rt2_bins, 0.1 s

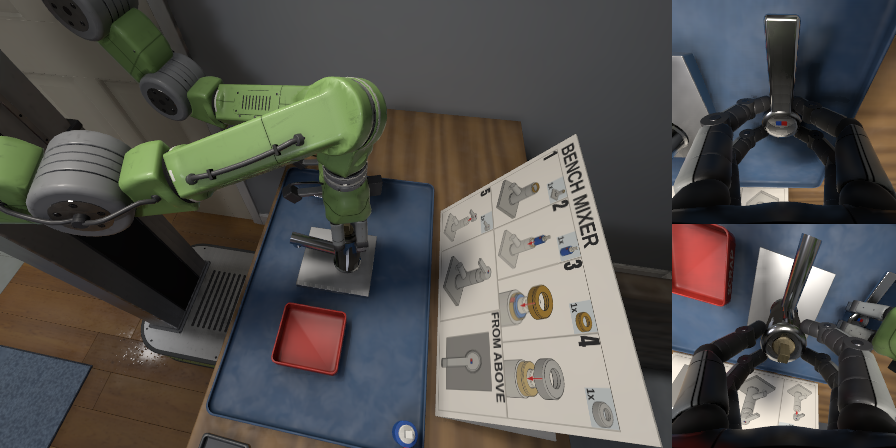R 555 -22 968, 0 0 -100, -31 95 0, 36, tips 18 -26 147, 18 26 147, -18 27 147, -18 -28 147. L 525 133 848, 15 0 -99, 1 100 0, 18, tips 19 14 146, 18 -20 146, -18 -24 146, -18 19 146. Base. Camera 607 -306 1463, -13 51 -85, 98 18 -4

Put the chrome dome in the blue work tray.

0 128 128 128 128 128 128 220 128 132 126 128 123 125 128 123 125 128 133 125 128 128 128 128 128 127 238 128 132 130 128 121 130 128 120 130 128 135 130 128 128 128
